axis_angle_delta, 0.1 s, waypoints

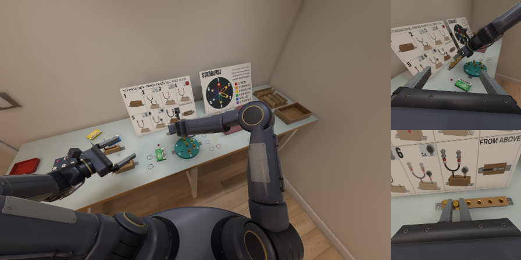R 612 115 74, 68 27 -68, 37 -93 0, 14. L 367 301 203, 77 -59 -24, -63 -77 -12, 110. Base. Camera 51 1 673, 66 -1 -75, -1 -100 0

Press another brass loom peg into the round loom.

right position: -6.4 -1.8 0.3; rotation: 0.48 0.05 -0.87 0.3; gripper: 0.0
left position: 0.0 0.0 0.0; rotation: 0.80 -0.58 0.18 0.1
base: 0.1 0.0 0.0
